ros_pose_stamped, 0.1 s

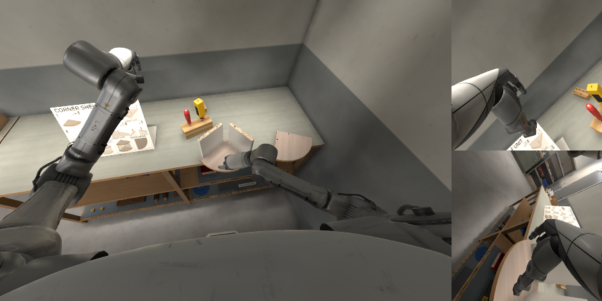R 479 -77 107, 41 3 -91, 1 100 3, 74, tips 9 -10 133, 16 112 134, 7 47 81, -11 44 72. L 691 254 467, 42 13 -90, -91 9 -41, 42, tips 12 -11 131, 16 -91 132, 7 -47 80, -11 -44 71. Base. Head -6 57. Camera 125 -7 796, 55 -6 -84, -11 -99 0
right_pose: {position: {x: 0.4791, y: -0.0770, z: 0.1066}, orientation: {x: 0.006, y: 0.978, z: 0.014, w: 0.208}}
right_gripper: {position: 0.0735}
right_thumb: {thumb_x: 0.0087, thumb_y: -0.0101, thumb_z: 0.1330}
right_index: {index_x: 0.0159, index_y: 0.1120, index_z: 0.1338}
right_middle: {middle_x: 0.0069, middle_y: 0.0472, middle_z: 0.0806}
right_ring: {ring_x: -0.0106, ring_y: 0.0436, ring_z: 0.0716}
left_pose: {position: {x: 0.6915, y: 0.2545, z: 0.4671}, orientation: {x: -0.667, y: 0.710, z: -0.099, w: 0.204}}
left_gripper: {position: 0.0420}
left_thumb: {thumb_x: 0.0123, thumb_y: -0.0107, thumb_z: 0.1309}
left_index: {index_x: 0.0162, index_y: -0.0910, index_z: 0.1319}
left_middle: {middle_x: 0.0068, middle_y: -0.0469, middle_z: 0.0802}
left_ring: {ring_x: -0.0108, ring_y: -0.0436, ring_z: 0.0711}
base: {forward: 0.0000, left: 0.0000, turn_left: 0.000}
head: {pan: -0.110, tilt: 0.987}

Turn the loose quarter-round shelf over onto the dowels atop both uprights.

right_pose: {position: {x: 0.4790, y: -0.0778, z: 0.0689}, orientation: {x: 0.007, y: 0.978, z: 0.015, w: 0.208}}
right_gripper: {position: 0.0738}
right_thumb: {thumb_x: 0.0091, thumb_y: -0.0104, thumb_z: 0.1330}
right_index: {index_x: 0.0156, index_y: 0.1126, index_z: 0.1337}
right_middle: {middle_x: 0.0070, middle_y: 0.0472, middle_z: 0.0805}
right_ring: {ring_x: -0.0106, ring_y: 0.0436, ring_z: 0.0715}
left_pose: {position: {x: 0.6918, y: 0.2545, z: 0.4668}, orientation: {x: -0.667, y: 0.710, z: -0.099, w: 0.204}}
left_gripper: {position: 0.0422}
left_thumb: {thumb_x: 0.0121, thumb_y: -0.0106, thumb_z: 0.1309}
left_index: {index_x: 0.0157, index_y: -0.0911, index_z: 0.1315}
left_middle: {middle_x: 0.0068, middle_y: -0.0474, middle_z: 0.0799}
left_ring: {ring_x: -0.0108, ring_y: -0.0435, ring_z: 0.0707}
base: {forward: 0.0001, left: -0.0001, turn_left: 0.000}
